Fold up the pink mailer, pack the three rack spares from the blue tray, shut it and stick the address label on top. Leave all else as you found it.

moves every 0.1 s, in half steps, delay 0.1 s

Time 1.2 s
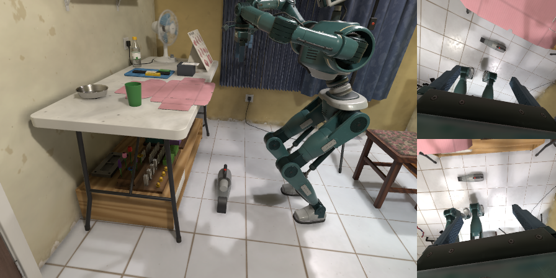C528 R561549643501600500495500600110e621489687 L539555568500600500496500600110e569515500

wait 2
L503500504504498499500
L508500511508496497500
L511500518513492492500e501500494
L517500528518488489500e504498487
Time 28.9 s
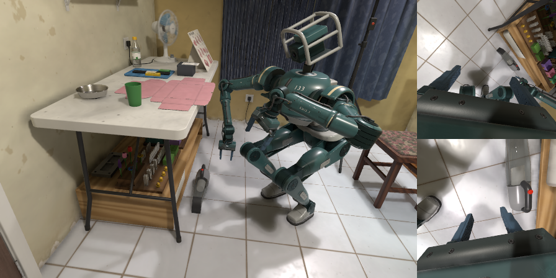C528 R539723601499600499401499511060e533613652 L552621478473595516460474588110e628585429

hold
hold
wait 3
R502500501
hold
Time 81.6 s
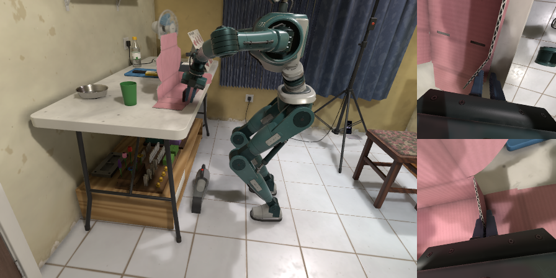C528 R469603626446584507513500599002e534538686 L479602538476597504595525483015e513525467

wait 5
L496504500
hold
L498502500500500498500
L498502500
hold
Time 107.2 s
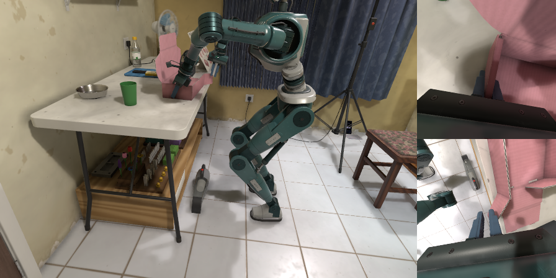C528 R510594623477597505405476519012e540524692 L458602555457590508519500598009e501515488

R498550500
R495534507500500502500
R479518527500500502500
R461508547
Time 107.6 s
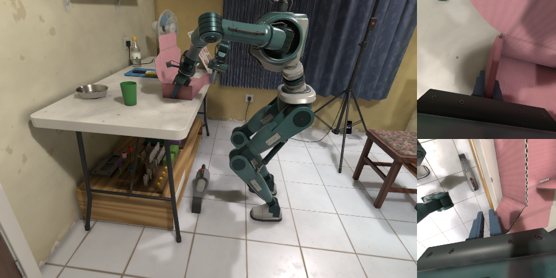C528 R508602625475597505405474519012e541529693 L458602555457590508519500598009e501515488

R449502545
R451500530
R467498514
hold
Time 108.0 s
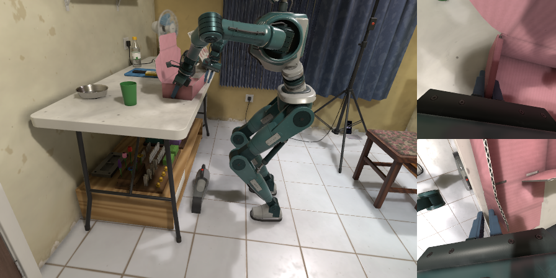C528 R500602632475597505405474519012e544528695 L458602555457590508519500598009e501515488

hold
hold
R482500498500500496504e487490492
R465498496499500492518
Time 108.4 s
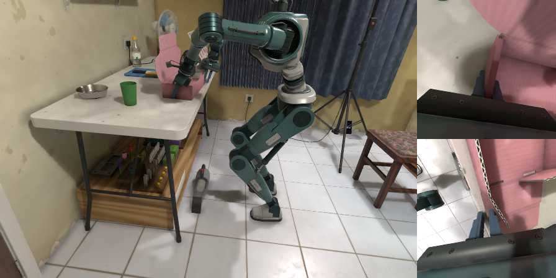C528 R498602632476597505405475519016e543527694 L458602555457590508519500598009e501515488

R460498489499500490500
R469500480496500486519
R478500472496500484500
R486498467496500482521
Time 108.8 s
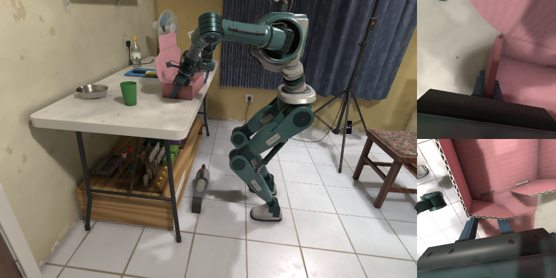C528 R492602629485599503403485519043e537526689 L458602555457590508519500598009e501515488

R494498466496500484500
R501500472498500486510
R503500477499500490500
R499500476497500494496
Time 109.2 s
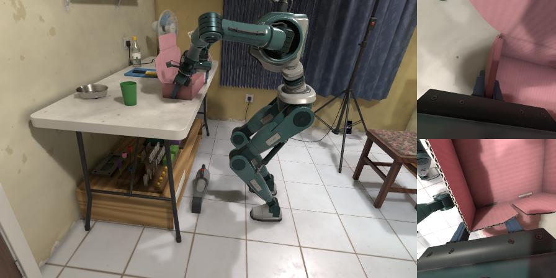C528 R491601622495600501402495519062e531527684 L458602555458590508519500598009e501515488

R499500472
R500500466500500498483
R501500460
R503502459500500500476
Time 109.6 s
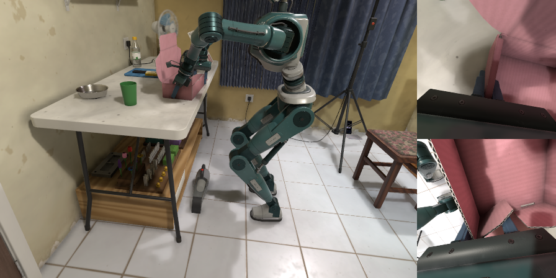C528 R491601616497600501402497520044e527527680 L458602555458590509520500598009e501515488

R502500468e483498478
R499500478500498500479e488492485
R494500485
R491500491500500500500
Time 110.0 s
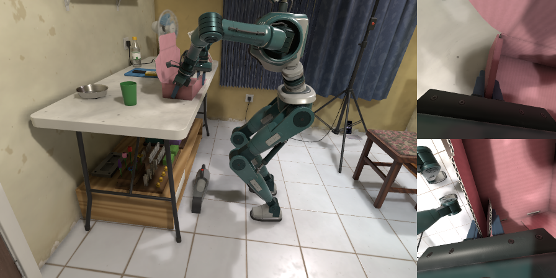C528 R492601611497600501402497519015e525527677 L458602554458590508518500598009e501515488

R492498497
hold
hold
hold
R494500501498500502515
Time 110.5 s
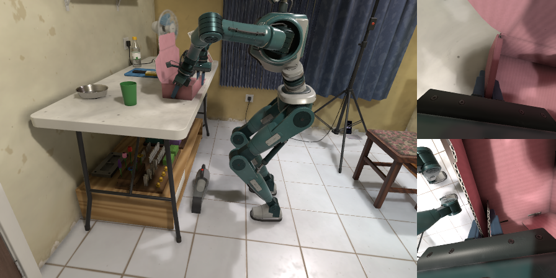C528 R492601610497600501402497519015e524527676 L458602554458590507518500598009e501515488

hold
R496502500500502500500
R498502500
R500494502
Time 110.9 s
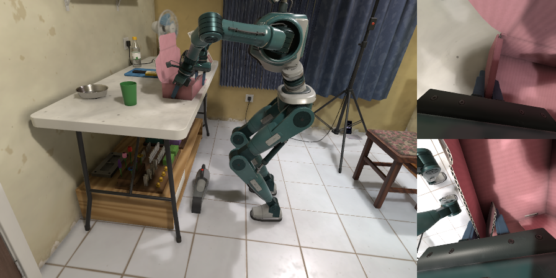C528 R491601610497600501402497520030e524527676 L458602555458590508519500598009e501515488

R501480506
R499460510
R495444511
R490434515500502502500
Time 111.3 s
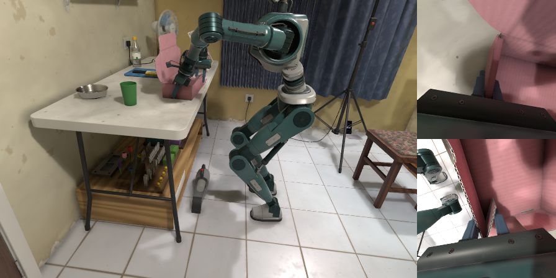C528 R491595611497600501402497520030e525525677 L458602555458590508519500598009e501515488

R488428520498506504500
R489438529494518501500
R493458541492536497500e533480536
R496480551487548492470 L500516498
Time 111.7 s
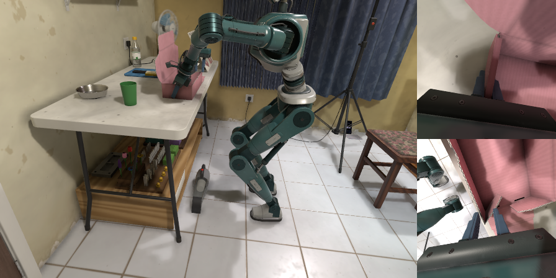C528 R489581618496600498406497533030e531518683 L458602555458590508518499598009e501515488

R498494553485554490500
R499502555482558488500
R499502555482560488500
R497500555482560486500
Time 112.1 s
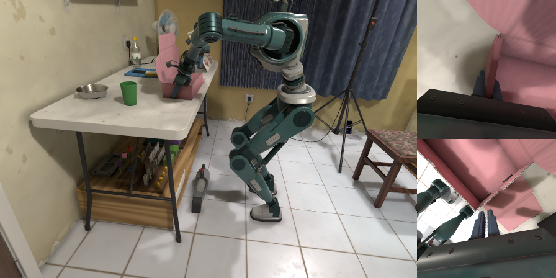C528 R489580628500599487424508565002e538520690 L458602555458590508518500598009e501515488

R496500553482558488500
R497500555482558488500e548506532
R497500555484558488500e548502528
R495500555484558488500e545504525
